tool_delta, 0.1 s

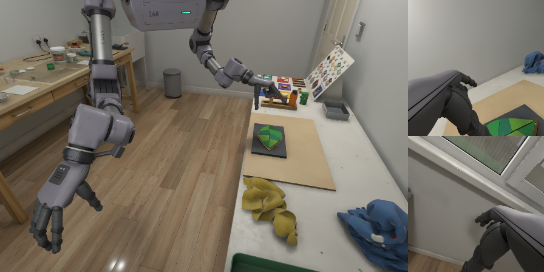R -268 447 327, 5 99 -13, -42 -9 -90, 96, tips 15 -12 123, 26 105 124, 5 106 125, -16 106 122, -40 102 103. L 294 440 944, 35 88 -33, -89 42 17, 71, tips 15 12 123, 26 -105 124, 5 -44 74, -11 -40 66, -27 -37 59. Base. Camera 620, 1 55 84, 100 -2 0

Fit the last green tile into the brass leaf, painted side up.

R500501500500500500500 L510539488516510500501t500500500i500499501m500500499r500500499l500500500 B500500500
